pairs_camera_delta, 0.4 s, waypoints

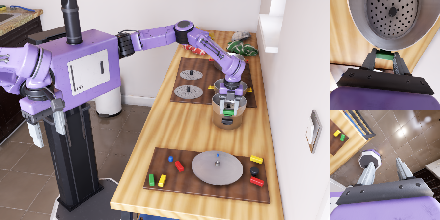R -307 67 875, -1 85 52, -59 42 -69, 60. L 278 5 1436, 0 86 52, 98 10 -17, 47. Base. Camera 871, 0 -85 -52

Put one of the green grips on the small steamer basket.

R: rotation rx=-0.4 ry=+0.0 rz=+0.1 | L: position x=+0 y=+13 z=+11 grip=-10 | base forward=+0 left=+0 turn_left=+0.0
